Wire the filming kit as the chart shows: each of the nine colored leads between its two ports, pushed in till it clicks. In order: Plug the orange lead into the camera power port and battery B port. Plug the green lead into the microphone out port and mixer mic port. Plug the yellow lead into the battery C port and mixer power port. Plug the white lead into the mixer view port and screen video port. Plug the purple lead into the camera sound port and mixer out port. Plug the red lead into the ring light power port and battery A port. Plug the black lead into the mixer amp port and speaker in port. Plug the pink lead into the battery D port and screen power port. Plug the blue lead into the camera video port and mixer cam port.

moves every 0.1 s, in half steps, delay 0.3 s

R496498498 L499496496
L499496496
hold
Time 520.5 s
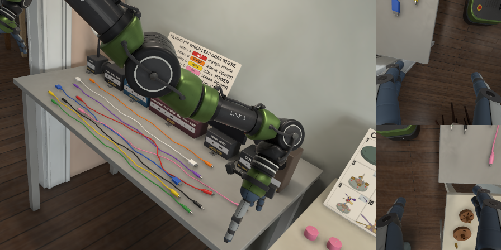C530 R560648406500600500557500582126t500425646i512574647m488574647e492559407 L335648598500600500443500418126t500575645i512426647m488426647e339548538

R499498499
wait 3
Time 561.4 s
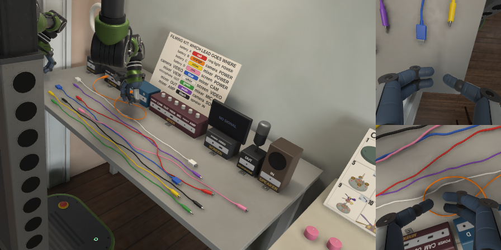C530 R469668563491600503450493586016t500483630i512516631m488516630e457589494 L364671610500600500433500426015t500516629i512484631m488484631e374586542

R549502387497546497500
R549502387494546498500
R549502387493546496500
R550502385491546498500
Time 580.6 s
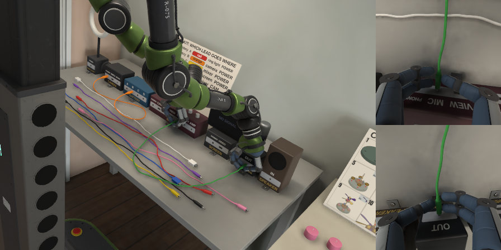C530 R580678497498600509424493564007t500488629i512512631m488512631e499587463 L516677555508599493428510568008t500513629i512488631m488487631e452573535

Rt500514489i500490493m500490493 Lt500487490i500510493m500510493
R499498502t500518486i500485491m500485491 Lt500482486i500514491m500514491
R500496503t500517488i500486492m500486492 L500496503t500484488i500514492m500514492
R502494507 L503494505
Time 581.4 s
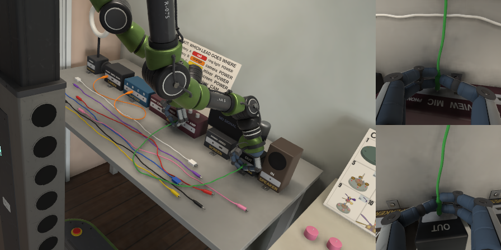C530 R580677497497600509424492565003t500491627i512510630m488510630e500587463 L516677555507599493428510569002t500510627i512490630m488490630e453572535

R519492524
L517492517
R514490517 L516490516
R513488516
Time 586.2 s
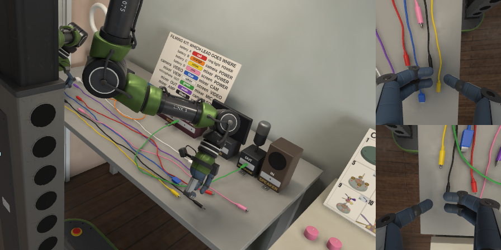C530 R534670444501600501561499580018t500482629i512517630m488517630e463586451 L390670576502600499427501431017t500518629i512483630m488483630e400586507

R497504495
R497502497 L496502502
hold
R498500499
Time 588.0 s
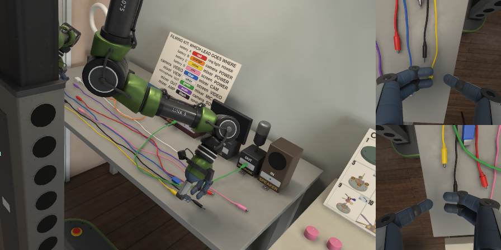C530 R533671443500600500567500575018t500482629i512517630m488517630e463587452 L387671578500600500433500426017t500518629i512483630m488483630e401587509

R494496510 B511536499
B509527500
hold
hold
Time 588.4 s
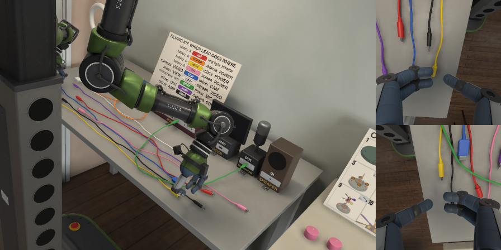C530 R526671453500600500567500575018t500482629i512517630m488517630e456587463 L381671588500600500433500426017t500518629i512483630m488483630e395587521

hold
hold
hold
hold
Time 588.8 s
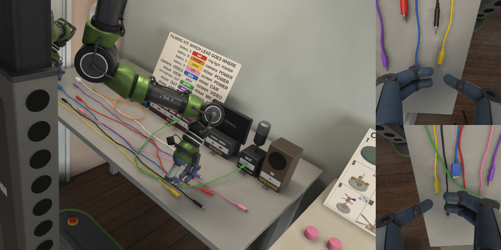C530 R526672455500600500567500575018t500482629i512517630m488517630e456587466 L380671590500600500433500426017t500518629i512483630m488483630e393587522

hold
hold
hold
hold
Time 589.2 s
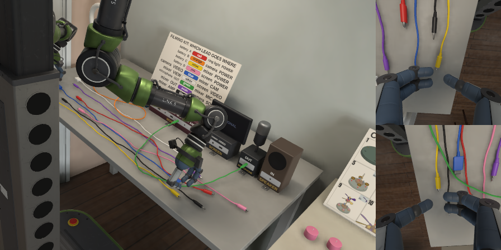C530 R525671457500600500567500575018t500482629i512517630m488517630e455587466 L379672592500600500433500426017t500518629i512483630m488483630e394587523

L502496494
hold
hold
R497514503 L496518502
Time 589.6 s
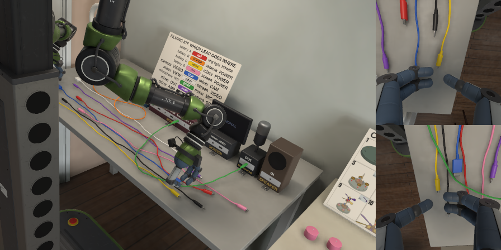C530 R525671456500600500567500575018t500482629i512517630m488517630e456587466 L380671591500600500433500426017t500518629i512483630m488483630e394587523

R495536503 L496538502
R496542502 L497544500
R497532500 L498532499
R500516500
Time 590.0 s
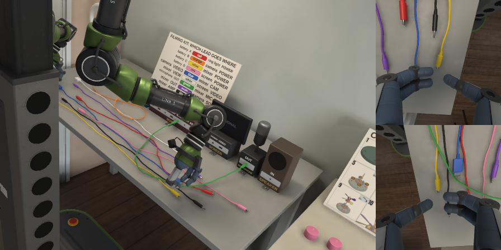C530 R524675457500600500567500575018t500482629i512517630m488517630e456587466 L379675591500600500433500426017t500518629i512483630m488483630e394587524

hold
R500502500 L497502500
hold
hold
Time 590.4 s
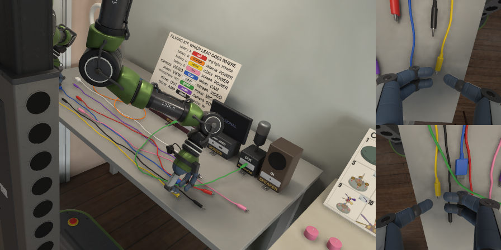C530 R525678457500600500567500575018t500482629i512517630m488517630e457587466 L379678591500600500433500426017t500518629i512483630m488483630e394587526

R498500499
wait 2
R491506505500502500500 L509504489500504500500
R481514513 L515512482500508500500
R476526519 L523524475500514500500
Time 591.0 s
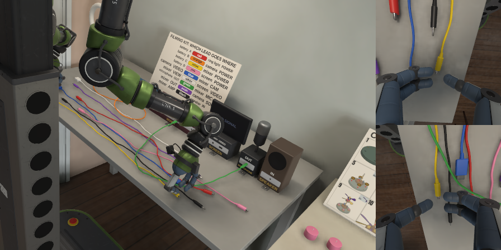C530 R524678457500600500567500575018t500482629i512517630m488517630e458587466 L379678591500600500433500426017t500518629i512483630m488483630e394588526

R477534518500502500500 L521534476501516498500
R485534511 L515534482501516498500
R493528505 L508528491500514500500
R499518502 L503516497500510500500
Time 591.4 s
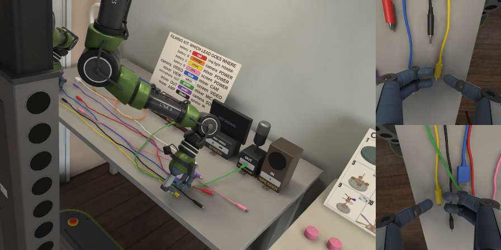C530 R521681459500600500567500574018t500482629i512517630m488517630e457587465 L382681588500600500428500430017t500518629i512483630m488483630e393587524

R499510502
Rt500503501i500497501m500496500 Lt500497501i500504500m500504500
Ri500496501m500495500 L502508501m500505500
Rt500503501 Lt500497502i500504501
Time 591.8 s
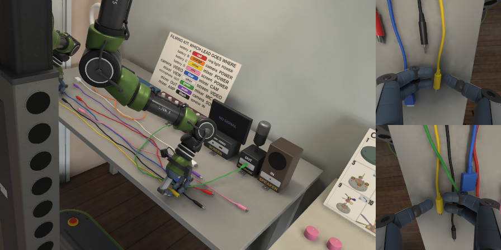C530 R520684460500600500568500573017t500482628i512517630m488517630e458587465 L383684587500600500424500435016t500517628i512483630m488483630e392587523

Rt500503501i500495500m500495500 Lt500497502i500504501m500504501
Rt500503501i500495500m500495500 Lt500497502i500504501m500504501
Rt500503501i500495500m500495500 Lt500502501i500505500m500499500
Rt500498501i500495500m500501500 Lt500501501i500501500m500501500
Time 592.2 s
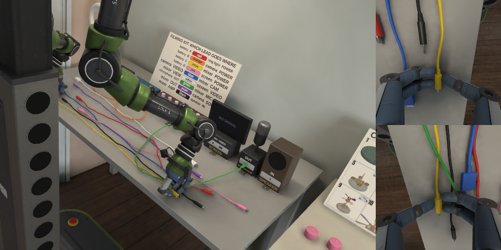C530 R521684460500600500568500573009t500486628i512513630m488512631e458587465 L383684587500600500424500435008t500513628i512488631m488488631e392587523

Rt500500501i500499499m500499499 Lt500498500i500502499m500503499
Rt500502499i500498498m500497498 Lt500496499i500503498m500504498
Rt500504498i500496498m500495498 Lt500495498m500505498
R497508500t500505498
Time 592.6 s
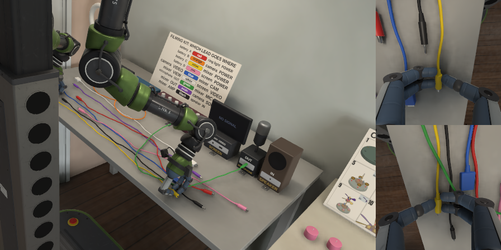C530 R521684460500600500568500573008t500487628i512511630m488511630e458587465 L383684587500600500424500435007t500513628i512490630m488489630e392587523

Rt500504499 Lt500496499m500504499
hold
hold
hold
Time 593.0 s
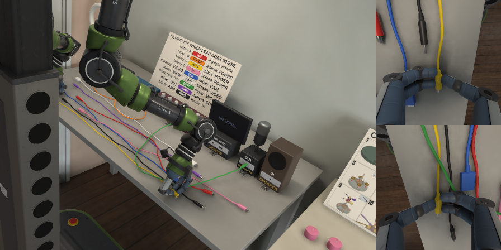C530 R521684460501600500568500574006t500488627i512511630m488511630e458587465 L383685587500600500424500435005t500512627i512490629m488490630e392587523

R496506499 L500504500
R496502499 L500502500
L500500500
R496500499 L500498500
R496496499 L500494500
R496492499 L498490499
R498484499 L498484499
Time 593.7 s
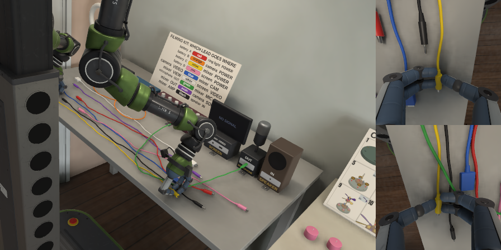C530 R521684460500600500568500574006t500488628i512511630m488511630e457587465 L383684587500600500424500435005t500512628i512490630m488490630e392587523

R500480500t500503499i500497499m500497499 L498480499
R500476500t500502499 L500476500
R498478499 L500476500
R498484499
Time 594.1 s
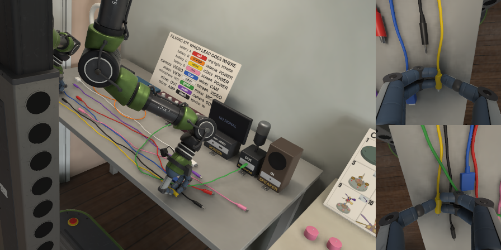C530 R520682460500600500568500574006t500488628i512511630m488510630e456587465 L383682587500600500424500435006t500512628i512490630m488489631e392587522

R498492499 L498492499
hold
hold
hold
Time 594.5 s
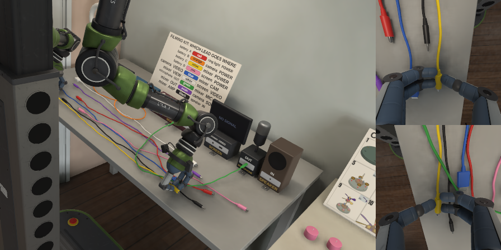C530 R520679460500600500568500574006t500487628i512511630m488510631e455586464 L383679587500600500424500435006t500512628i512490630m488489631e392587521

R500492506500492500500t500505498i500496498m500495498 L506490500500510500500t500493496i500506497m500506496
R503484513500482500500t500508495i500494496m500493496 L514478502500520500500t500489493i500509495m500510494
R505468528503470500500 L532454506501532498500t500489493
R508452540503464500500t500508495i500493496m500493496 L546434507500538497500
R507442550503462500500 L558422509500540497500
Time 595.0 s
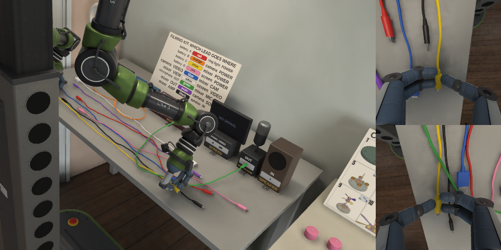C530 R520678461500600500565500576005t500488628i512510630m488510630e454586464 L384678587500600500421500439004t500511627i512490630m488490630e391586520

R506438555503460500500 L564420507498542499500
R505440556503460500500t500509495i500492496m500492496 L572424508500542497500
R504442558502460501500t500510494m500491495 L577430508500542497500
R503446562502460501500t500511493i500491495m500490494 L583440507501542496500
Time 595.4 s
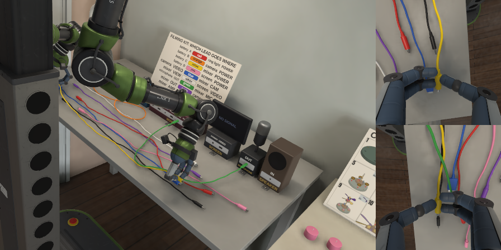C530 R522669469500600501547499588005t500488627i512510630m488510630e452586460 L393666589501600500409500458004t500511627i512490630m488490630e387585517

R500448565504460501500 L590448505502544494500
R497454568506460500500 L595460505504546493500
R493458570507458498500 L600470503505546491500
R491464573508458496500 L602480503504544493500
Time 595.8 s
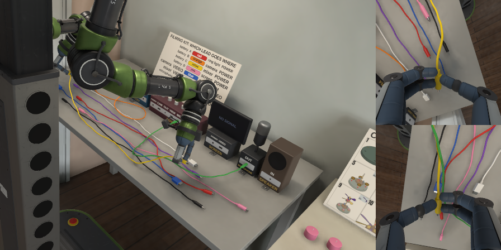C530 R522660479499600501525499597004t500489627i512510630m488510630e453585455 L407655590502600500402502482004t500511627i512490630m488490630e381585519

R488470576508458496500 L604488501502544494500
R484476578508458499500 L603500498500542497500
R483482580507458498500 L603510498499540502500
R480486580506458500500 L600526496496538505500
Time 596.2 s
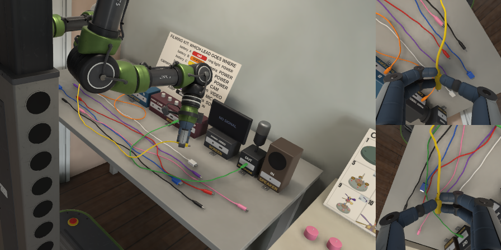C530 R521653491500600505500495600004t500489627i512510630m488510630e456585450 L424651591505600502401505509004t500511627i512490630m488490630e379587526

R477490577504460501500 L596538495496538507500
R473496576502460501500 L589554494497538503500
R470502576502462501500 L582562493499540502500
R465510575499462502500 L576570493498540499500
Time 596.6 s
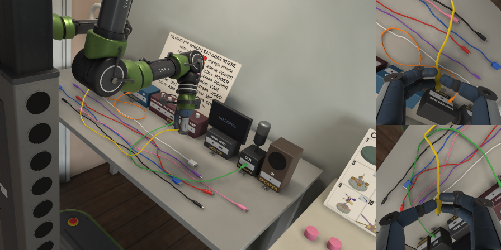C530 R518651505499600508476492597004t500489627i512510630m488510630e462586449 L441654590503600499405503532004t500511627i512490630m488490630e386588536

R462516573496464502500 L572572498500542497500
R462526567496464502500 L563566506500542497500
R460534563497464500500 L554558514500542497500
R458542556499462502500 L543544518500538497500
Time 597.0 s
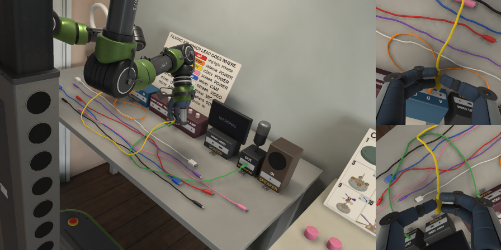C530 R513652518497600506455493589004t500489627i512510630m488510630e469588453 L455666589501600498415502553004t500511627i512490630m488490630e395589542

R458548551502460501500 L533534520500532497500
R461548543503460503500 L524520518500520497500
R465544536504460501500 L515512513501510498500
R472532527504464501500 L511504509
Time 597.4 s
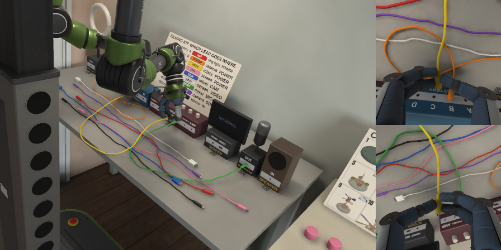C530 R506659528496600503437495577004t500489627i512510630m488510630e473588458 L464675592502600497429503571004t500511627i512490630m488490630e403588545

R480522517503470500500 L506502505
R489510509503480500500
L500500503
R498500499
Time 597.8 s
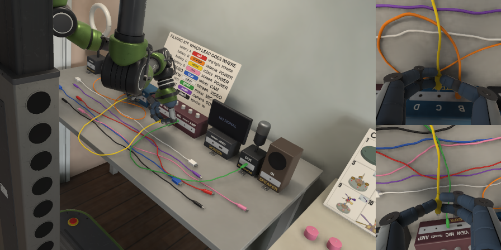C530 R501665533495600504423493563004t500489627i512510630m488510630e474588460 L466676594502600497433503574004t500511627i512490630m488490630e405588547

hold
hold
hold
L502498504497500500500
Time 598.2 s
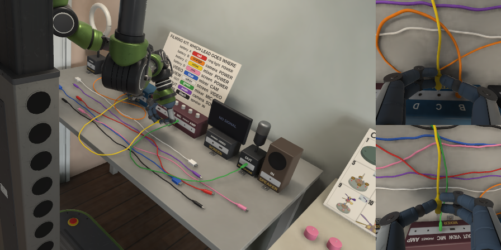C530 R501666534494600504419493558004t500489627i512510630m488510630e474588460 L466676595502600497433503574004t500511627i512490630m488490630e406588547

L506500508496500502500
L508500512
L509500511
L508498509
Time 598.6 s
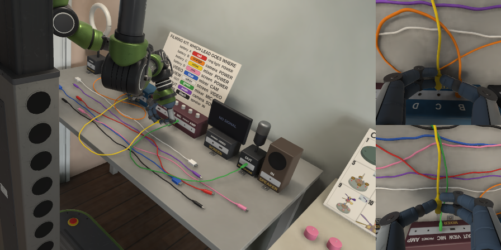C530 R501666534494600504419493558004t500489627i512510630m488510630e474588460 L467677596502600496433504574004t500511627i512490630m488490630e407588548

L508498509
L509496511
L511496512
L512496513
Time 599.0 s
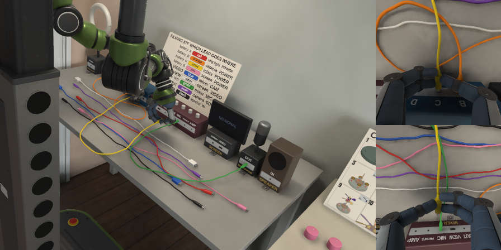C530 R501666534494600504419493558004t500489627i512510630m488510630e474588460 L468677597501600495433504574004t500511627i512490630m488490630e409587549

L516496516
L517496517
L519494518
L517494517
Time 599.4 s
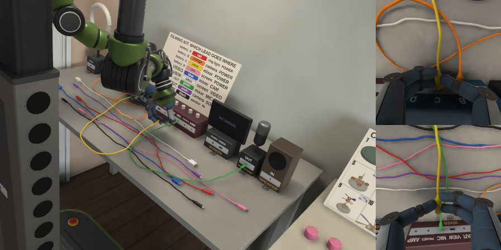C530 R500666534494600504419493558004t500489627i512510630m488510630e474588460 L469677598501600495433504574004t500511627i512490630m488490630e411587550

L512492513
L508494509
L505496504
L500498500
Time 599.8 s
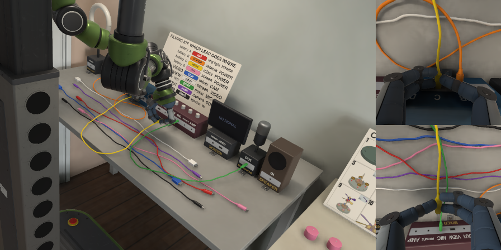C530 R500666534494600504419493558004t500489627i512510630m488510630e474588460 L470677599500600495433504574003t500510627i512490630m488489630e412586551

L498500496
L497500495
hold
hold
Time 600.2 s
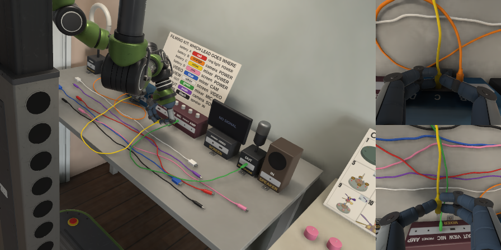C530 R501666534494600504419493558004t500489627i512510630m488510630e474588460 L469677599501600496433504574003t500510627i512490630m488490630e411587550

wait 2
L498498499i500509495
L500498500t500494497i500506497m500506497
Lt500501501i500499499m500499499
Lt500507502i500494500m500495500
L498494499t500507502i500493500m500494500
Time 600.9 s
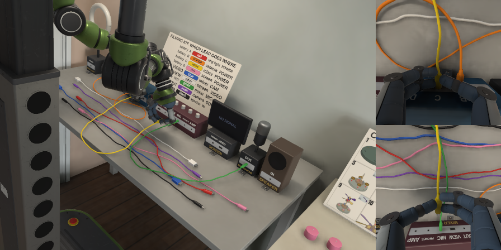C530 R501666534494600504419493558004t500489627i512510630m488510630e474588460 L469677599501600495433504574004t500510627i512490630m488489630e411587550

L498488499t500507502m500495500
L497482497t500507501i500493500m500493500
L490474494i500496500m500495500
L473466485t500503500
L451458477500498500500
